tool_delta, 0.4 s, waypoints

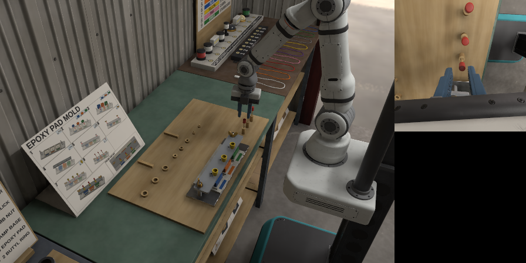R 191 872 1200, 0 100 0, 96 0 -27, 26. Base. Camera 986, 0 63 78, 100 0 0

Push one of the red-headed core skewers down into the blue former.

R500504529 B500500500
